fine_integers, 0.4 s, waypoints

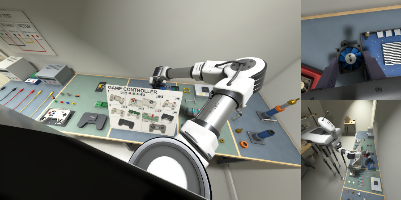R 787 178 89, 44 18 -88, 36 -93 -1, 49. Base. Head 21 54. Camera 239 26 658, 56 21 -80, 35 -94 0
78696,17841,8882,-29063,-5386,-7376,4907,0,0,0,3580,9341

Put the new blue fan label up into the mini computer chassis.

81235,9003,8104,-29478,-4157,-7475,4317,-20,-4,0,3579,9339
